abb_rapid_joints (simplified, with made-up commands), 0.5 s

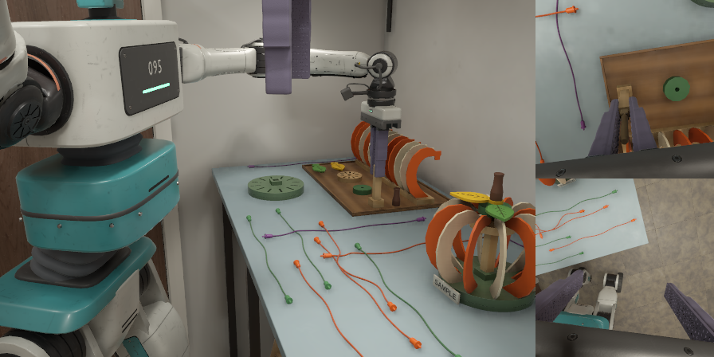R joints 152 34 -123 93 -42 97 -133, 396 -191 404, 0 0 -100, 0 -100 0, 128. L joints 86 63 -88 75 -91 88 -144, 504 469 100, 0 0 -100, -41 91 0, 15. Torso joints 355. Base. Camera 487 -731 459, -20 93 -30, 98 21 -2
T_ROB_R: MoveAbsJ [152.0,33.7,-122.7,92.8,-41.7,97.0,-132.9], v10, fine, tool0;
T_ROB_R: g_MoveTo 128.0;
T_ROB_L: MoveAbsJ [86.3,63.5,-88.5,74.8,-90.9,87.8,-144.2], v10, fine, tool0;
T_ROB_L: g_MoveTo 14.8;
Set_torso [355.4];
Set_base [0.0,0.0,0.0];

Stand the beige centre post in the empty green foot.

T_ROB_L: MoveAbsJ [89.5,64.3,-87.0,75.8,-90.6,92.3,-142.0], v80, fine, tool0;
T_ROB_L: g_MoveTo 0.4;
Set_base [-0.1,0.0,0.0];
